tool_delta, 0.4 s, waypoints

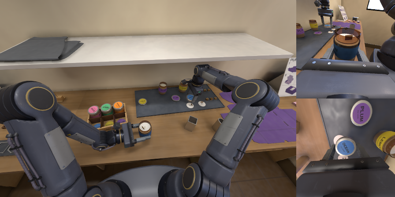R 311 562 544, 0 100 0, -14 0 99, 66. L -11 531 266, 95 14 28, 28 0 -96, 65. Base. Head -8 46. Camera 634, 0 73 69, 100 0 0

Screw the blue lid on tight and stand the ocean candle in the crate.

R601427471500501451490 L500500500500500500490 B500500500 E501500
